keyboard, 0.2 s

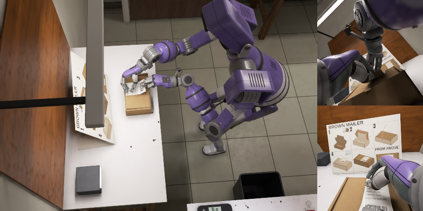R -112 1522 817, -5 77 -64, -100 -2 6, 8, tips 15 35 125, 21 58 125, 4 58 126, -12 58 121. L -31 1521 848, -81 58 -8, 57 82 11, 0, tips 15 -41 124, 24 -52 125, 6 -53 125, -10 -43 56. Base. Camera 1614, 2 90 43, 100 -3 0

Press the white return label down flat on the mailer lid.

R> ring -1 0 1 L> thumb 0 2 1 index 0 -2 0 middle 0 -1 1
